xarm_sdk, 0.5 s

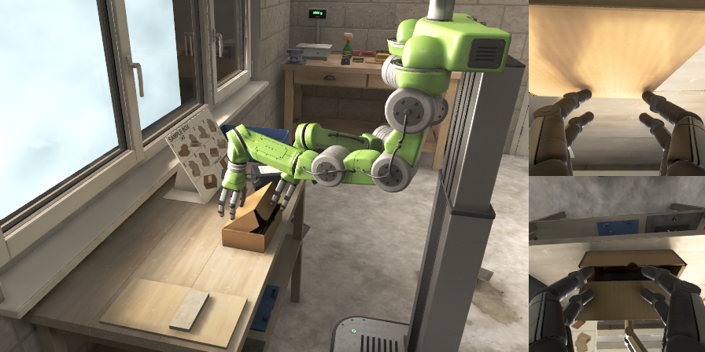R 439 -19 130, 34 -2 -94, 5 100 0, 70, tips 19 -43 147, 18 43 146, -18 43 146, -18 -43 146. L 593 54 112, 14 -1 -99, 5 100 0, 71, tips 18 43 146, 18 -44 147, -18 -43 146, -18 43 146. Base. Camera 190 1238 822, 22 -88 -43, -97 -24 0
right.set_servo_cartesian([438.5, -18.7, 130.0, -179.8, 19.9, 177.4])
right.set_gripper_position(473)
right.move_thumb(18.7, -42.9, 146.7)
right.move_index(18.4, 43.3, 146.5)
right.move_middle(-18.4, 43.0, 146.1)
right.move_ring(-18.4, -43.2, 146.2)
left.set_servo_cartesian([592.5, 53.7, 111.7, 180.0, 8.1, 177.3])
left.set_gripper_position(476)
left.move_thumb(18.4, 42.8, 146.1)
left.move_index(18.4, -43.8, 147.0)
left.move_middle(-18.4, -43.0, 146.4)
left.move_ring(-18.4, 42.8, 146.4)
base.move(0.0, 0.0, 0.0)

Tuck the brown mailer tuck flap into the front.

right.set_servo_cartesian([442.3, -19.0, 79.1, -180.0, 19.9, 177.4])
right.set_gripper_position(475)
right.move_thumb(18.7, -43.1, 146.7)
right.move_index(18.4, 43.6, 146.5)
right.move_middle(-18.4, 42.7, 147.1)
right.move_ring(-18.4, -42.9, 147.0)
left.set_servo_cartesian([580.7, 53.7, 94.1, 180.0, 8.0, 177.3])
left.set_gripper_position(492)
left.move_index(18.4, -46.2, 147.4)
left.move_middle(-18.4, -43.3, 146.4)
left.move_ring(-18.4, 43.1, 146.4)
base.move(-0.1, 0.0, 0.0)
